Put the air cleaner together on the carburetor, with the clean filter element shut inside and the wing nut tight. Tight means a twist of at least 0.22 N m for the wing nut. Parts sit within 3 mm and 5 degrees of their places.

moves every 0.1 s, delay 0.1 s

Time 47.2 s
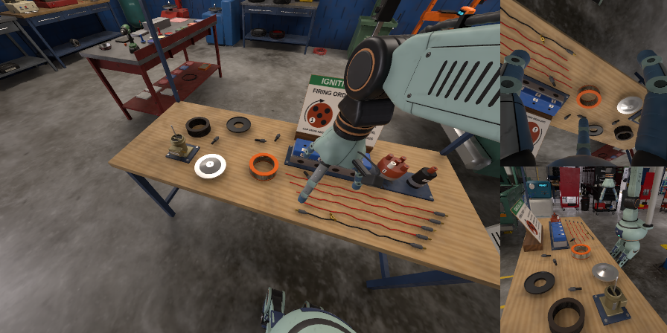C552 R545590311501600499404501528142t500418647i571541647m429541647e554510227

hold
B501501500
B502503501
B504507501
B507511502
B510514502
B511517503
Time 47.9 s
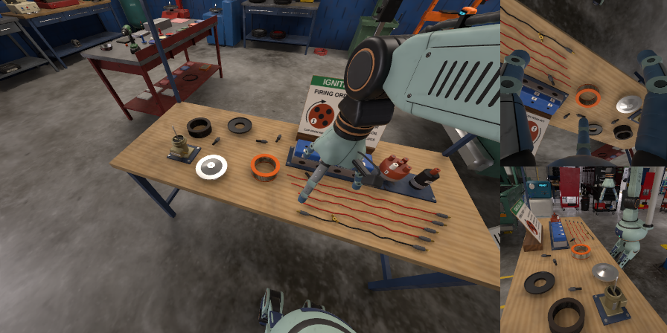C551 R545590311501600500404501528142t500418647i571541647m429541647e553510228

B513520503
B515523504
B517525505
B519528505
B521531505
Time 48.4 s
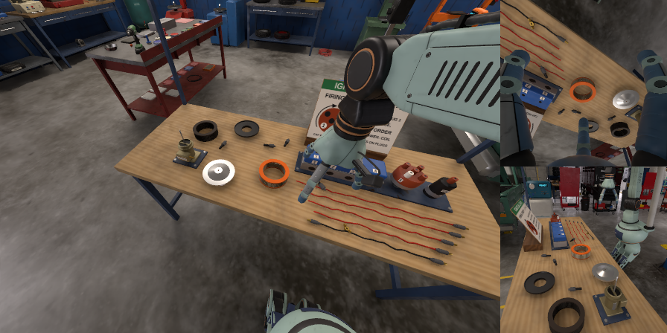C552 R545590311501600499404501528142t500418647i571541647m429541647e554510227

B522532506
B523534506
B524536506
B524537506
B525538507
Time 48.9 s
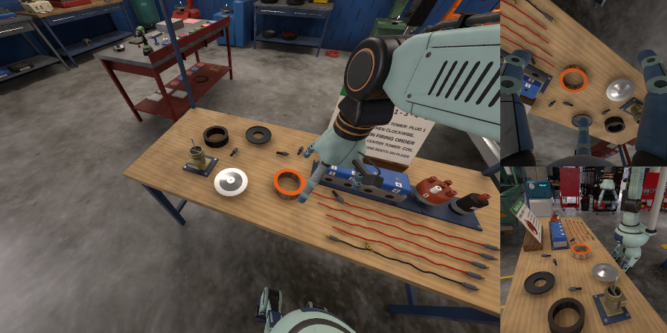C552 R545590311501600499404501528142t500418647i571541647m429541647e554510227

B526539507
B527540507
B526539507
B526539507
B526539507
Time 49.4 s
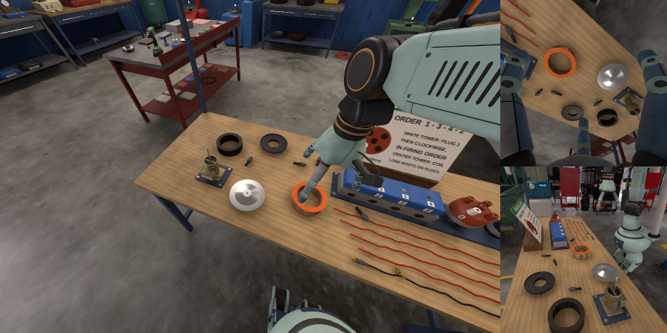C552 R545590311501600499404501528142t500418647i571541647m429541647e554510226

B525537506
B524536506
B523535506
B522534506
B521532506
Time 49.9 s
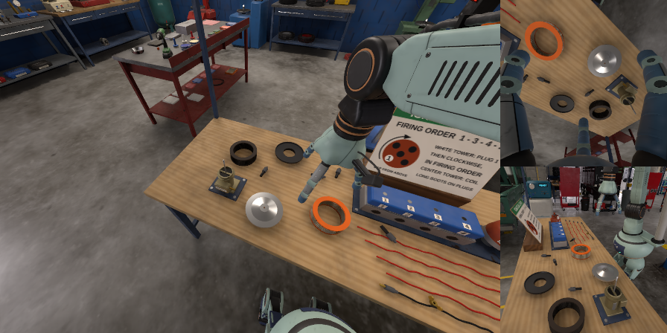C552 R545590311501600499404501528142t500418647i571541647m429541647e554510227

B519529505
B518527505
B517524504
B514521504
B512518503
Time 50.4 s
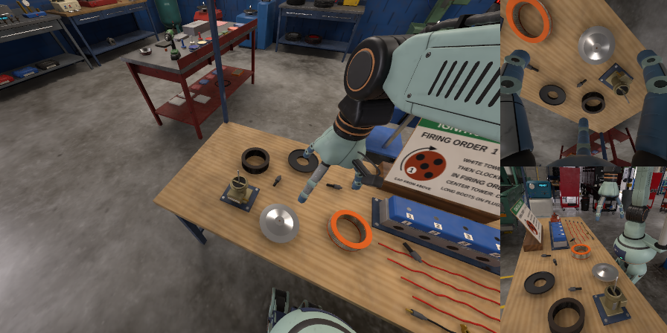C552 R545590311501600499404501528142t500418647i571541647m429541647e554510227

B510515503
B508512502
B506508501
B503505501
hold
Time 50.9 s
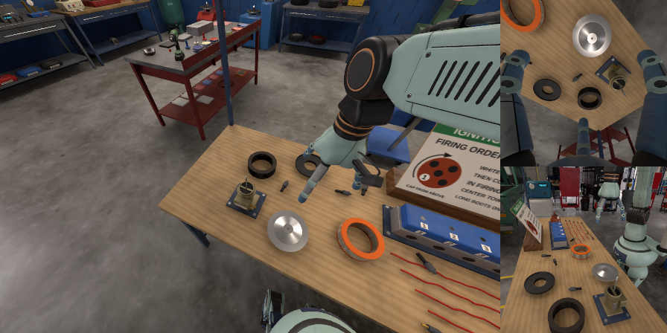C552 R545590311501600499404501528142t500418647i571541647m429541647e554510227

hold
hold
hold
hold
hold
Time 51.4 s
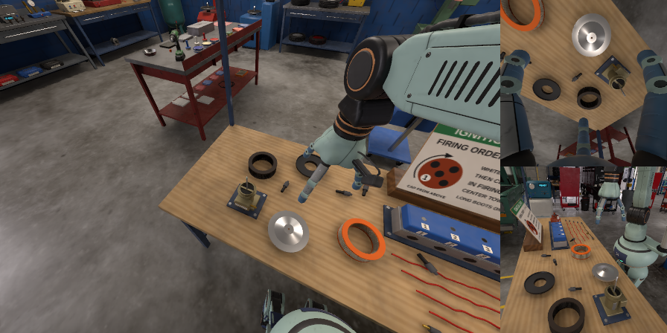C552 R545590311501600499404501528142t500418647i571541647m429541647e554510227

hold
hold
Rt500494497i505503497m495503497
Rt500485491i514508492m486508492
Rt500477485i520512486m480512486
Rt500480484i519511485m481511485
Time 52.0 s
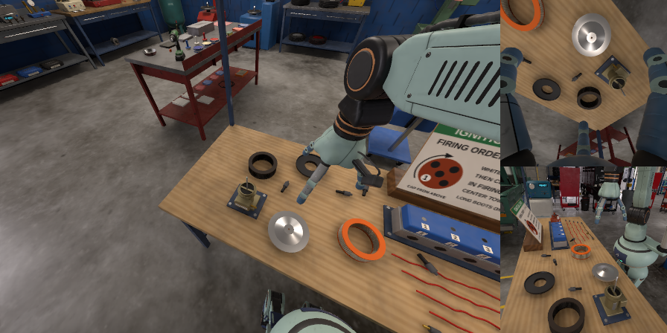C552 R545590311501600499404501528142t500408641i579546642m421546642e554510227

Rt500487489i513507489m487507489
hold
hold
hold
R505509510t500508505i493496504m507496504
R510519522t500502501i497499502m503499502
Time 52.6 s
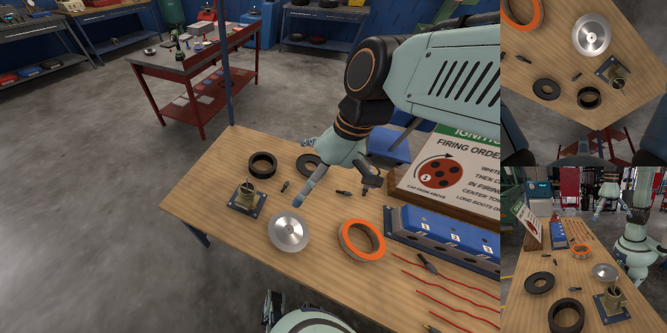C552 R545590312501600500404501528142t500391627i595555629m405555629e554510229

R514528532t500508505i490494508m510494508
R516532537t500505504i496498502m504498502
R517533538t500504504
R518533537t500502503i499500500m501500500
R518534538t500499500i496498503m504498503
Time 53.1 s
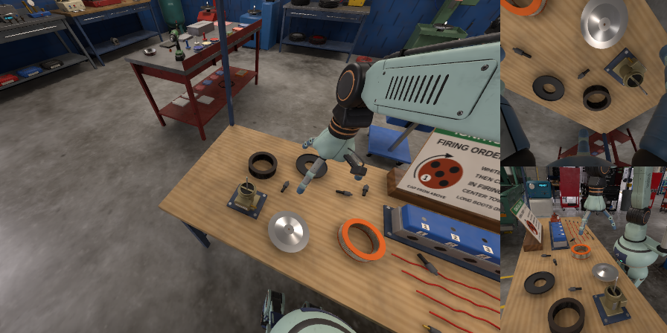C552 R552604327500600498404501528142t500399634i586550635m414550635e553513246

R517534538t500508504i485491509m515491509
R517534539t500502502i499499501m501499501
R518534539t500501501i503502498m497502498
R517534538
R517533538502500500500
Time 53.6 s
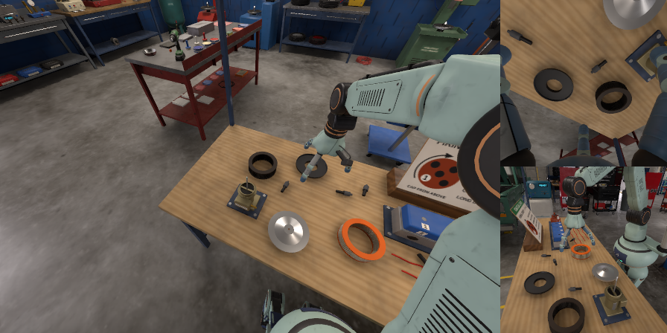C552 R562623348500600498404501528142t500403637i582547639m418547639e556524270

R517533538
R517533538
R518534539
R517534539
R517534537
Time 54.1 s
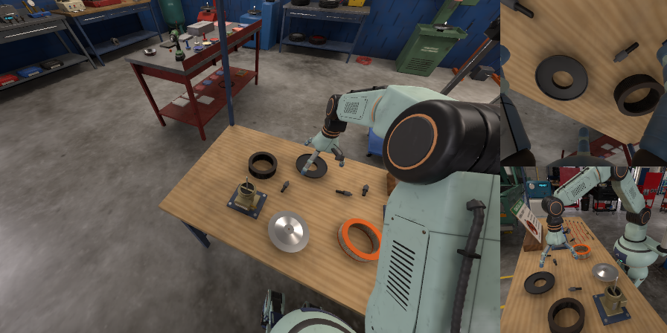C552 R571641368500600499404500528142t500402636i584549637m416549637e561542291

R517535537
R516535536
R514535532
R510530523
R506522515
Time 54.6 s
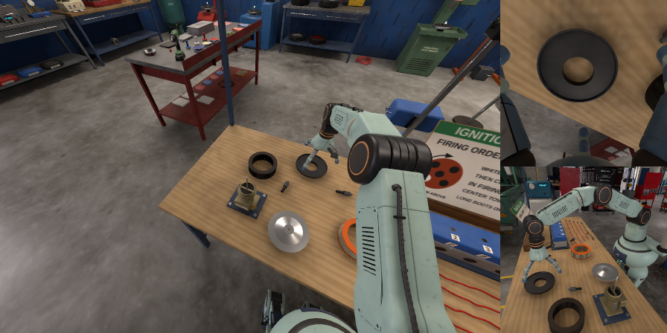C552 R580660387500600499404500528142t500402636i584549637m416549637e566570306

R503512508
hold
hold
hold
R498509498
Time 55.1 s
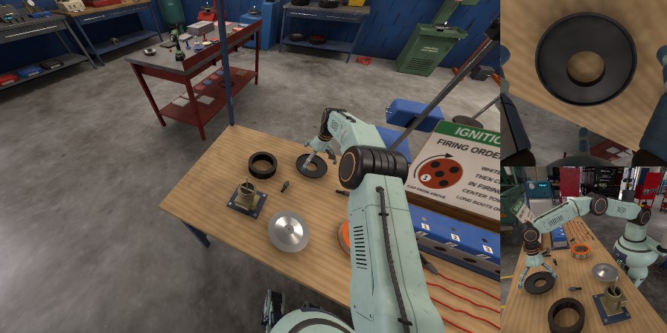C552 R582666391500600500404500528142t500402636i584549637m416549637e567579309

R497518496
R498522496
R499522498
R500518499
R500512501
